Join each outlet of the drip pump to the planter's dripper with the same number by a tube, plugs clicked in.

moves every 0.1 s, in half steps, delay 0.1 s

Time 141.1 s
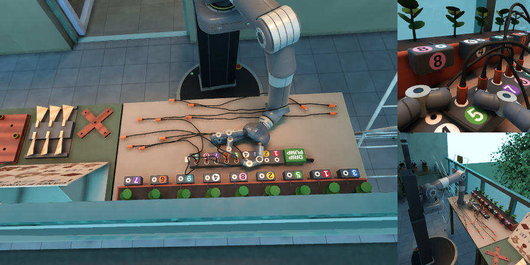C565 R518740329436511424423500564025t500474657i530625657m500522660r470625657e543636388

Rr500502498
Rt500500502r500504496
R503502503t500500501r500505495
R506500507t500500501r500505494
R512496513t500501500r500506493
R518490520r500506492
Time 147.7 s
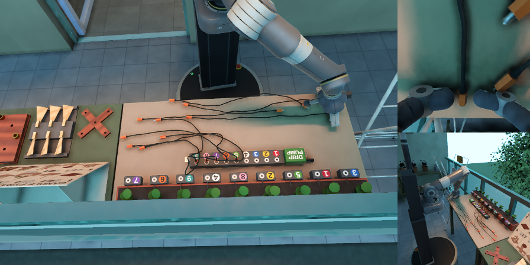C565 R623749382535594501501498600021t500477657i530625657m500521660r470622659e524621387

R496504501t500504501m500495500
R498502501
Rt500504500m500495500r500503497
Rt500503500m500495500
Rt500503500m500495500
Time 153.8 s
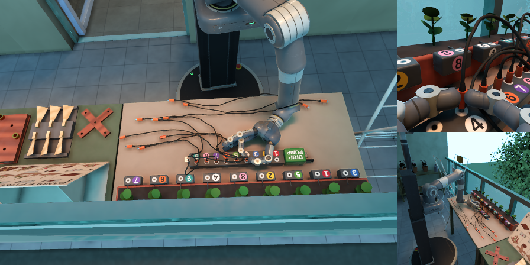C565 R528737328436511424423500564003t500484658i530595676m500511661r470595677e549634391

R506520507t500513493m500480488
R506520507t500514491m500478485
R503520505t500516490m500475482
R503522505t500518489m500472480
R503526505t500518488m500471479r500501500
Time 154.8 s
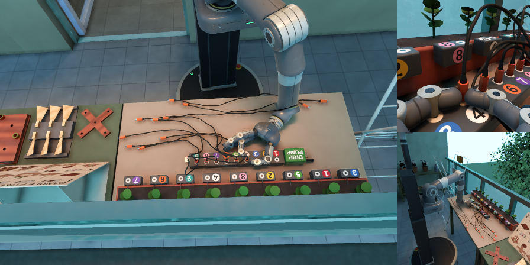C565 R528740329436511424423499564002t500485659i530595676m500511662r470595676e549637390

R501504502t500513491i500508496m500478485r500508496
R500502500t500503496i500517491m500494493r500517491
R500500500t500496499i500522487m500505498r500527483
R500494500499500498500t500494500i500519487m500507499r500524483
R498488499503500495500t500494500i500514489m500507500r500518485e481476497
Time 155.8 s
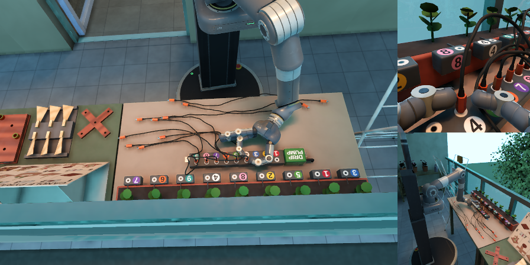C565 R527736328437518424423500564016t500479658i530624657m500519660r470626656e544629390

Rm500499500
hold
hold
hold
hold
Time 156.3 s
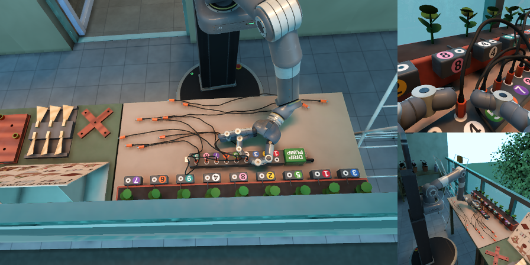C565 R527734328437521425423500564015t500480658i530625657m500518660r470625657e542626390

Rt500504500m500496500
R499500498t500505500m500495500
hold
Rt500499500m500495500
Rm500495500
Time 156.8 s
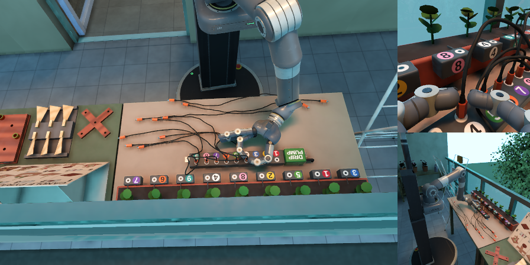C565 R527734327437521425423500564007t500483658i530625657m500514660r470625657e542626390

R500502500m500495500
R500504500t500502499i500499501m500497498r500499501
R501506502t500508496i500496504m500492494r500494505
R501508504t500512494i500493506m500486491r500493506
R501510502t500514493i500492506m500481488r500492506
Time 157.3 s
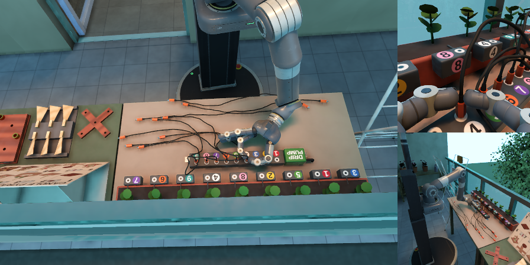C565 R527735327437521425423500564005t500482658i530624657m500510660r470624657e542627390

R499512502t500513493i500492506m500481488r500492506
R499514502t500513493i500492506m500480487r500492506
R499520502t500514492i500492505m500479486r500492505
R499524502i500492505m500478485r500492505
R499530502t500514492i500492505m500477485r500492505
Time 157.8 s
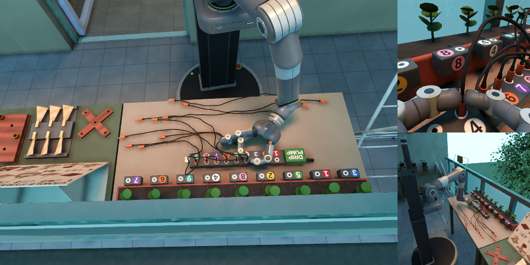C565 R527735328438520425423500564001t500485657i530612667m500510659r470611667e543628390

R499534504t500515491i500493504m500476484r500492504e498526492
Ri500493504r500492504
Ri500493504m500475483r500492504
Rt500516490i500494503m500474482
Ri500495503r500496502
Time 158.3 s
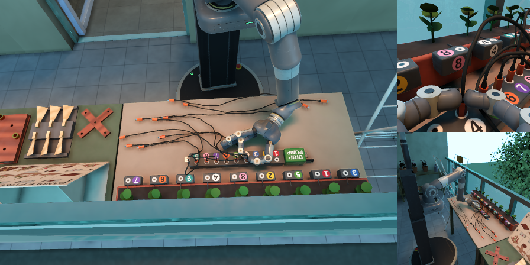C565 R527736328438520424423500564001t500485657i530601673m500510659r470599674e542628390

hold
R499526502
R499516502502502499500
R501506502
R500500500
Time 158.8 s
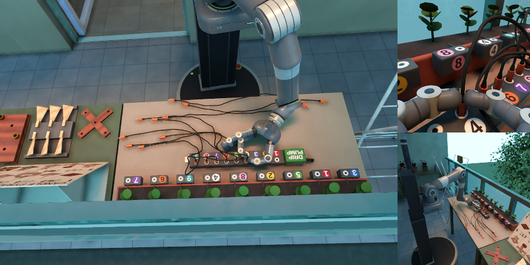C565 R527736328437521425423500564001t500485657i530596676m500510659r470596675e542627390

R500498500
hold
Rt500514492i500497501m500478485r500497502
Ri500498501m500480487
Rt500512493m500482489r500498501
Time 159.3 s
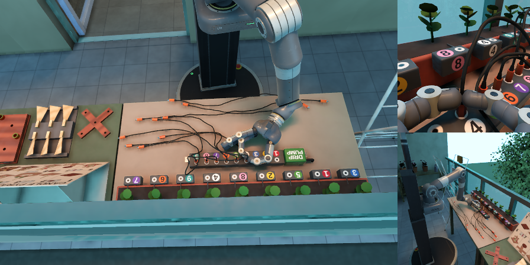C565 R527735328437521425423500564000t500486657i530595676m500508659r470595676e542627390

R500502500t500508495i500507496m500489493r500507496
R500504500t500498499i500520488m500503498r500519490
R500506500t500491501i500520488m500513501r500521488
Rt500490502i500517489m500514502r500516490
Rt500491501i500513491m500514503r500515489
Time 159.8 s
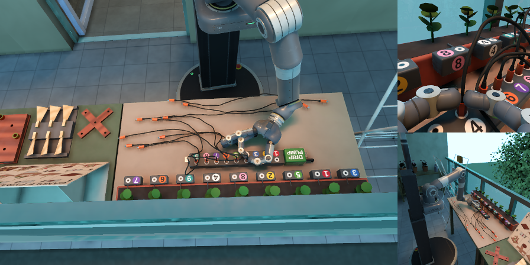C565 R527735328437520425423500564004t500483657i530609668m500511657r470609669e542627390

Rt500496500i500510493m500507502r500511491
Ri500507494m500501500
Rr500502498
Ri500502498
R502498501i500503497r500503497
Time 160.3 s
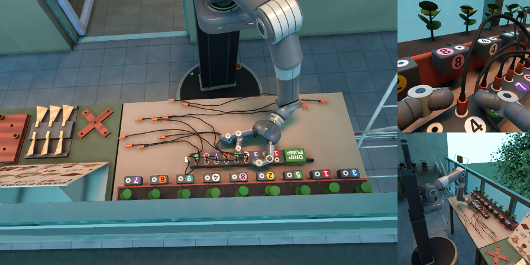C565 R527736328437521425423500564023t500476658i530621660m500523660r470620661e542628390

R505498505i500503497r500505496
R509496512i500505496
R515494517
R523488523501502498500i500505496
R534484528504504491500i500504497e503472510
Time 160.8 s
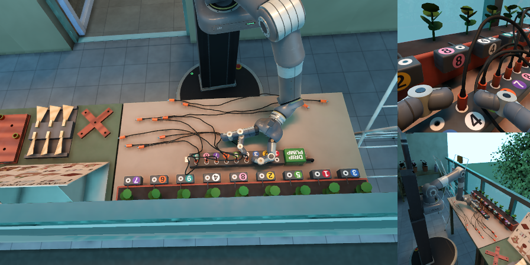C565 R529735330437521425423500564023t500476658i530622660m500522660r470623658e544626391

R541482529508506483500i500502498r500502498
R541480522512510476500
R543480522515512471500
R541480522517514469500
R538484527517514469500e459454509
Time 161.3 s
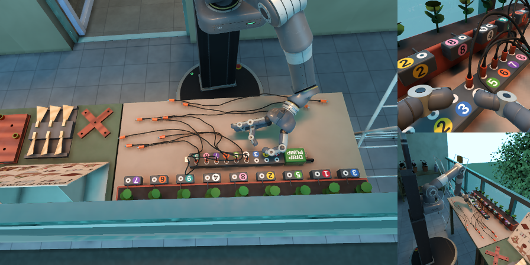C565 R540730338437538432429507570023t500476658i530623659m500522660r470623659e541615394

R537488532515512469500e459460509
R534492537515512469500e459462511
R531494540517512469500
R529496540517512469500
R527498541517514469500
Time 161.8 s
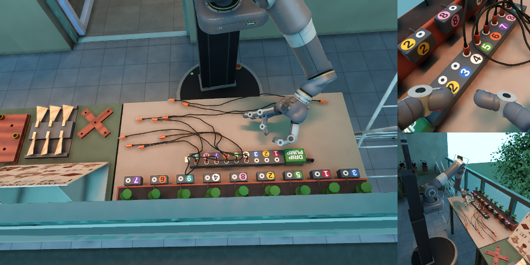C565 R551728347446565447442516580023t500476658i530623659m500522660r470623659e531603397

R526498543517514469500
R526498543515512469500e448478505
R524500543515512469500
R522502544517512469500
R522502546516512467500
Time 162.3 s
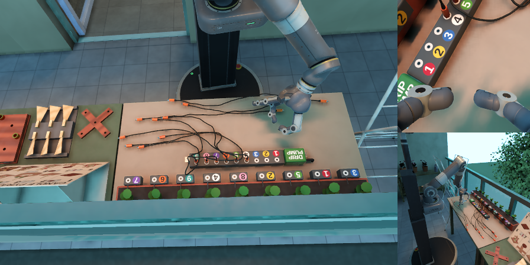C565 R559727360462585464457519588023t500476658i530623659m500522660r470623659e519596400

R524500545516514467500
R524500543517514469500
R522504544517512469500e440502501
R522504546517512469500e438506500
R522506546517512469500e440510499
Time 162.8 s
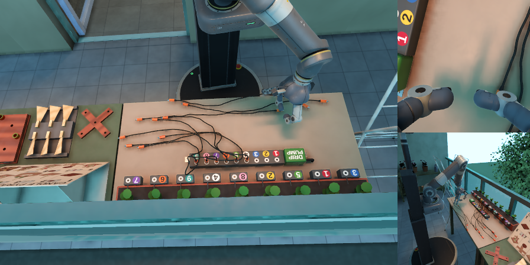C565 R566728373487597480474516595023t500476658i530623659m500522660r470623659e505593402

R524510545517512469500
R522512544517512469500
R519520541516512467500
R518528537516512467500
R513534528515512471500e440554483
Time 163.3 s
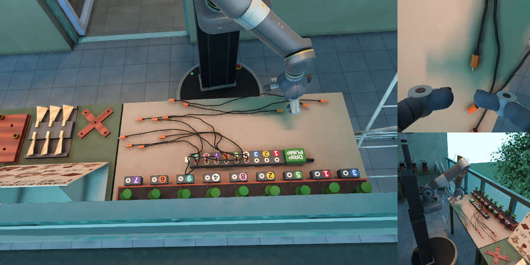C565 R573731386515599495489507599023t500476658i530623659m500522660r470623659e490597401

R506538515512510476500
R502536506508506481500
R501528504504502491500
R501518502
R500508500501500498500
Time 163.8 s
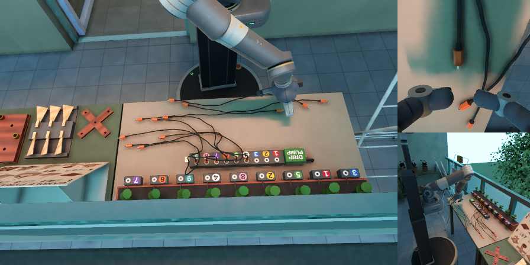C565 R576740390533594502497498600023t500476658i530623659m500522660r470623659e479609397

hold
hold
hold
R494504500
R486508495
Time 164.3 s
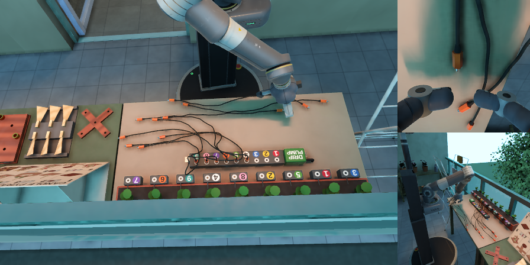C565 R576741390534594503497498600023t500476658i530623659m500522660r470623659e478611397

R480512495
R474516494
R471522493
R473526492e479522497
R483526496e486520495
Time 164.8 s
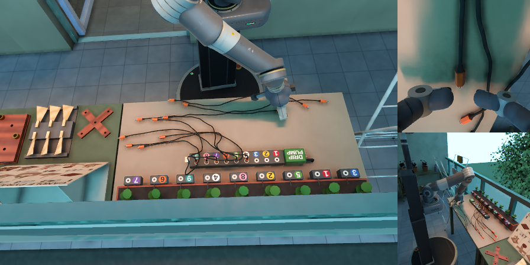C565 R570745388534594503497498600023t500476658i530623659m500522660r470623659e474613397

R491520498e498514494
R498512501e503508495
R500510500
hold
hold
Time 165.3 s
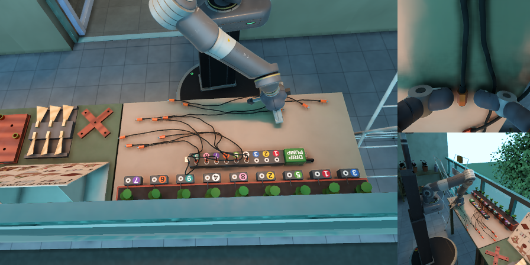C565 R568749388535594503497498600023t500476657i530623659m500522660r470623659e473617396

R499502502t500503501i500502498m500496500r500502498
R499500502t500504501
Rm500495501
Rt500503500m500495500
Rt500503500m500495500
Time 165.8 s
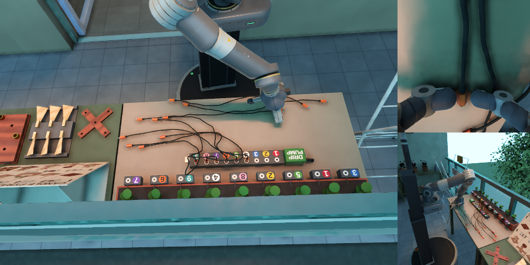C565 R568749388534594503497498600015t500480658i530622660m500518660r470622659e473616396

Rt500503500m500495500
Rt500503500m500495500
R500500500t500503500m500495500
R500496500t500501499m500496498r500502498
R500488500t500501499i500501499m500496497r500500499
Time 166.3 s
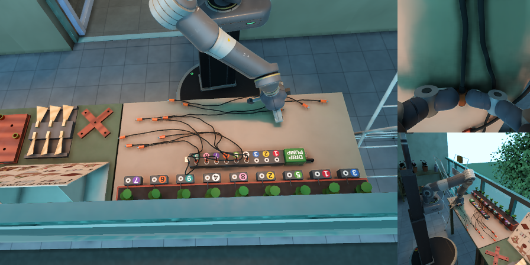C565 R568749388534594503497498600006t500482658i530622660m500512661r470622659e473616396

R500480500t500504498i500499500m500494497r500499500
R498472499499498502500i500498501m500494497r500499501
R493460496494496510500t500505498i500498502m500494497r500499500
R484454494490494517500t500505498i500499501m500493497r500499500e524442523
R477456491488490524500i500499500m500492496r500497502
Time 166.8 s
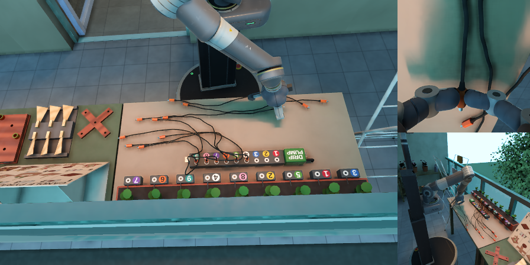C565 R566741387530596501495501600004t500483658i530615665m500511660r470617663e474610399

R470462487487488530500t500506497i500499501m500491495r500492505
R467466484486488533500r500492505
R466470482484488533500i500497502m500490494r500493505
R467472476484488533500t500507496i500499500m500489494r500497502
R471474466484488533500i500501499e554470511
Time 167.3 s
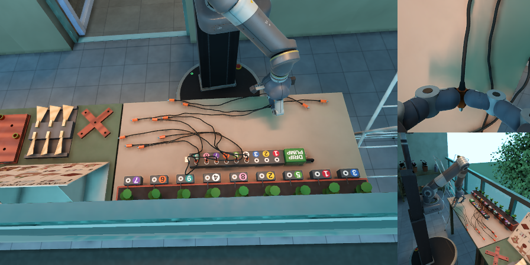C565 R557731383502599488482512598004t500483658i530612668m500511660r470609669e487593406

R475476461484488533500t500508496i500505496m500488493e555482504
R479478458483490531500t500508495m500487492r500501500
R483480457483490531500t500509495m500486492
R484482455484488533500
R484482455484488533500i500505497m500485491r500499500
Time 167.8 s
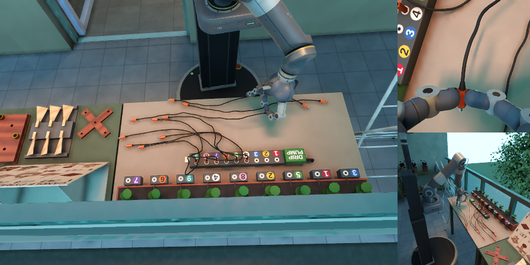C565 R550725371475593472467519592003t500484658i530610669m500511660r470609669e502587408

R486482454484488533500t500510494m500484490e555510488
R488484454482488534500e554516486
R487488452481488532500t500511493i500499500m500483489r500498501e556520485
R490488453483488531500i500497502m500482489r500497502e554522486
R488490454484488533500t500512493i500495503r500496502e554528484
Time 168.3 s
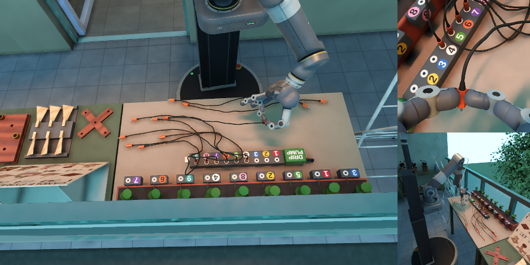C565 R545720358453576455450520584003t500484658i530613667m500511660r470607670e516590405

R487496450482488534500i500494504m500481488r500497502e553534482
R487502450481488532500e552540478
R487506452483488531500t500513492i500495503m500479487r500498501
R488514454483488531500
R488522455484488533500t500514491i500496502m500478485r500497501
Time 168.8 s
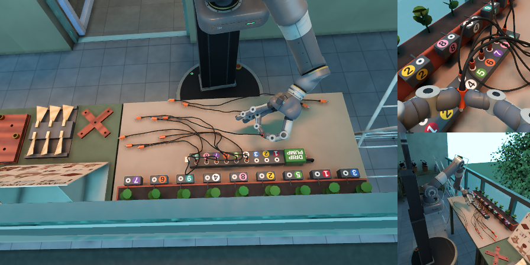C565 R541719344440551439436515575003t500484658i530606671m500510660r470603672e530599400

R487528458484488533500
R488534462483488531500i500496502m500477484r500498501e552578476
R490540468483488529500t500515490i500495502r500498501e548584479
R491538473488490524500i500495502m500476483r500497502
R493532481492492517500
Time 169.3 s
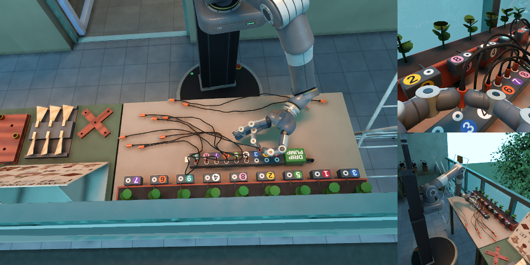C565 R538727333436523426425505566003t500484658i530600674m500510660r470599674e544618394

R495524487t500516489i500498501m500475482r500497502
R496518491
R497508495500500500500i500497501m500474481r500498501
hold
R500500500
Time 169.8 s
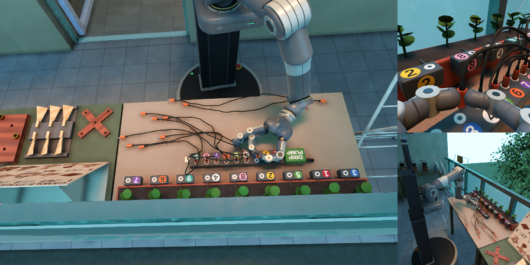C565 R537731330437517424423502564003t500484658i530596675m500510660r470596676e548627392

hold
hold
R499508498498500501500
R499514496495500503500
R499518496495500505500
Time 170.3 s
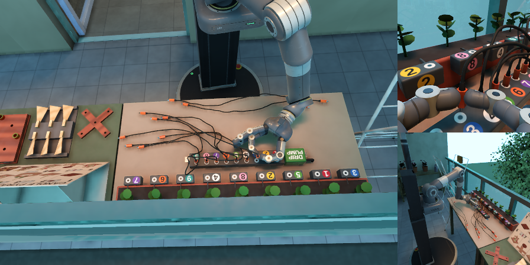C565 R537732329437516424423503564003t500484658i530595676m500510660r470596676e548628392

R499518498495500503500
R499514498
R500512500t500518489i500500501m500473480r500499500
R500508500e495508495
R498508501
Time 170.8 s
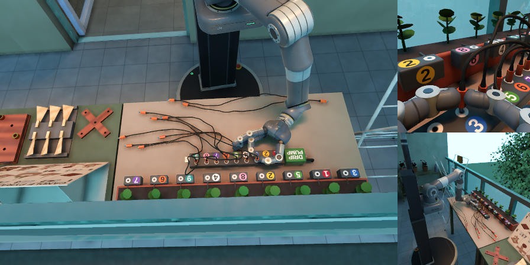C565 R537736329437512424423503564003t500484658i530595676m500510660r470595676e552634392

R501510502
R503512503
R507512502
R507514502
R505516503
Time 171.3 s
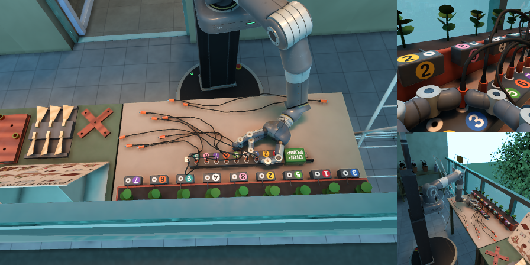C565 R537738329436512424423503564003t500485658i530595677m500511661r470594676e551636392

R501514502500500500500
R501516504
R503518505
R503520505
R503524503m500471479
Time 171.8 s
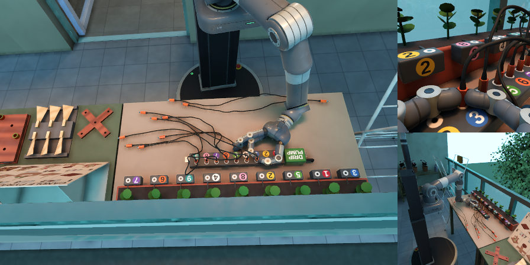C565 R538739329436511424423503564003t500485658i530595677m500511661r470594676e552638392

hold
hold
hold
hold
R501508502
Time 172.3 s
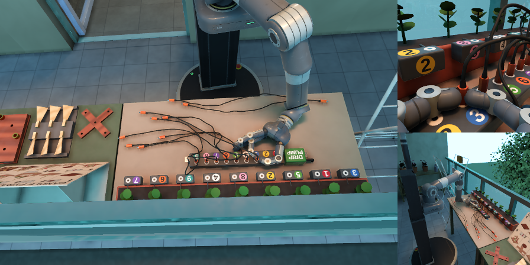C565 R538740329436511424423502564003t500485658i530595677m500511661r470594676e553638392

R500498500
hold
R500498500
hold
hold
R500500500t500515490i500503498m500474482r500504499
